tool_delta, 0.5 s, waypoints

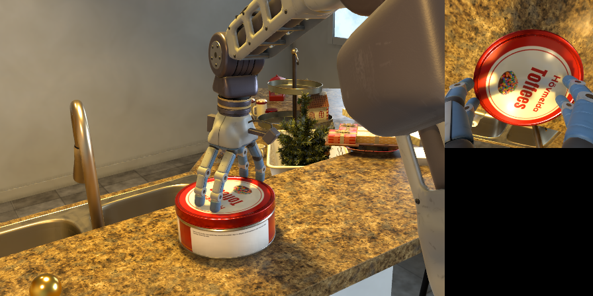R -6 391 853, -9 100 1, -55 -4 -83, 126, tips 18 -78 143, 18 77 143, -18 71 145, -18 -76 144. Camera 477, -2 34 94, 100 5 0

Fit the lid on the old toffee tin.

R500502499502501500493t500509505i500489505m500495503r500510505
